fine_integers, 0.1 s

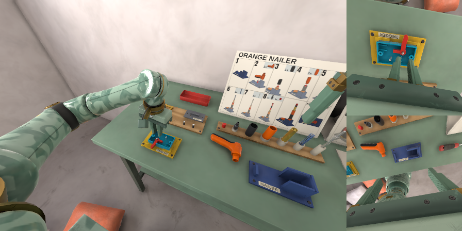R 469 -200 280, -1 -1 -100, 0 -100 1, 110. L 469 221 56, -1 2 -100, 10 99 2, 17. Base. Head 24 43. Camera 199 33 449, 67 29 -69, 40 -92 0
46860,-19957,27975,31359,-1,-85,11000,46876,22055,5647,-1558,-31295,-274,1704,0,0,0,4117,7557

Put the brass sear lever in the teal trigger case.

46916,-19951,27937,31362,1,-102,11000,52568,22883,5487,-1558,-31327,-277,1704,-16,19,0,4113,7556
